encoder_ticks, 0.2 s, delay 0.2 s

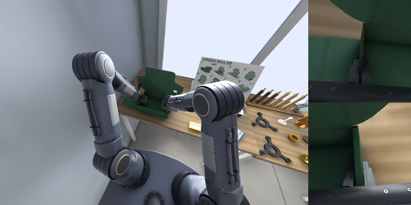R joints -47 56 -16 98 -57 23 87, 510 55 802, 50 1 -87, 0 -100 -1, 14. L joints -4 34 -21 114 -30 1 14, 513 282 798, 49 0 -87, 0 -100 0, 3. Torso joints 441. Base. Camera 39 24 1448, 58 20 -79, 32 -95 0
1513,2688,1866,3168,1401,2313,3036,14,2000,2430,1811,3346,1708,2064,2211,3,441,0,0,2048

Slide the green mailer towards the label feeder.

1472,2692,1822,3180,1382,2296,3073,7,2006,2425,1821,3344,1709,2087,2208,30,439,0,0,2048
